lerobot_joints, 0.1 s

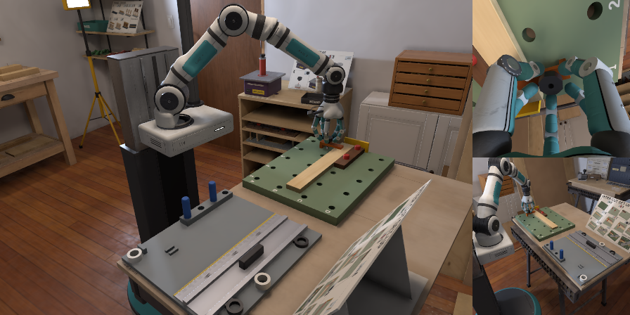R joints -46 37 88 0 55 -67, 476 431 941, 0 0 -100, -38 92 0, 41, tips 0 -29 146, 27 -9 147, 17 23 147, -17 23 147, -27 -9 147. Torso joints 670. Base. Camera 1155 -700 1523, -65 60 -46, 70 72 -5
{"j1.pos": -45.9, "j2.pos": 37.1, "j3.pos": 88.1, "j4.pos": 0.0, "j5.pos": 55.0, "j6.pos": -66.6, "grip.pos": 26, "thumb_x.pos": 0.0, "thumb_y.pos": -28.7, "thumb_z.pos": 146.3, "index_x.pos": 27.4, "index_y.pos": -8.6, "index_z.pos": 147.0, "middle_x.pos": 17.1, "middle_y.pos": 23.3, "middle_z.pos": 146.8, "ring_x.pos": -16.6, "ring_y.pos": 23.0, "ring_z.pos": 146.8, "little_x.pos": -27.4, "little_y.pos": -8.7, "little_z.pos": 146.9, "t1.pos": 670.1, "forward.pos": 0.0, "left.pos": 0.0, "turn_left.pos": 0.0}

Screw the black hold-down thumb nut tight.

{"j1.pos": -46.0, "j2.pos": 37.1, "j3.pos": 88.0, "j4.pos": -0.1, "j5.pos": 55.1, "j6.pos": -91.9, "grip.pos": 26, "thumb_x.pos": 0.0, "thumb_y.pos": -28.0, "thumb_z.pos": 146.3, "index_x.pos": 27.3, "index_y.pos": -8.5, "index_z.pos": 147.0, "middle_x.pos": 17.0, "middle_y.pos": 23.2, "middle_z.pos": 146.8, "ring_x.pos": -16.5, "ring_y.pos": 22.8, "ring_z.pos": 147.0, "little_x.pos": -27.2, "little_y.pos": -8.7, "little_z.pos": 146.9, "t1.pos": 670.1, "forward.pos": 0.0, "left.pos": 0.0, "turn_left.pos": 0.0}
